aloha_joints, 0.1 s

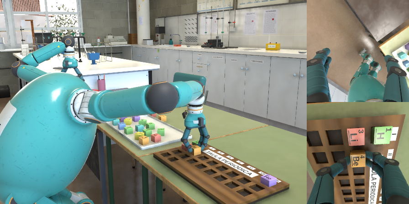R joints 94 106 -60 118 102 -82 41, 442 -381 804, 1 0 -100, 100 -6 1, 29, tips 0 -23 145, 12 23 146, -12 23 146. L joints 128 146 -61 127 -56 115 -28, 221 462 979, -1 1 -100, 69 -72 -1, 126, tips 0 75 145, 12 -74 147, -12 -74 147. Torso joints 299. Base. Camera -267 -1229 1251, 51 83 -23, 85 -53 -2
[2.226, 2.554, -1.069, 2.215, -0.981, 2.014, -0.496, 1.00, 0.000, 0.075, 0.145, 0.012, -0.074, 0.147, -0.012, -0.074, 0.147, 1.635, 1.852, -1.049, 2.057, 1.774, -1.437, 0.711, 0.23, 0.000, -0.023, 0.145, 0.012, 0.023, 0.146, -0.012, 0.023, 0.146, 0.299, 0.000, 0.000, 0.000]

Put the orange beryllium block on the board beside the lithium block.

[2.226, 2.554, -1.069, 2.215, -0.981, 2.014, -0.496, 1.00, 0.000, 0.075, 0.145, 0.012, -0.074, 0.147, -0.012, -0.074, 0.147, 1.628, 1.850, -1.053, 2.059, 1.768, -1.428, 0.713, 0.12, 0.000, -0.011, 0.140, 0.012, 0.013, 0.143, -0.012, 0.013, 0.144, 0.299, 0.000, 0.000, 0.000]
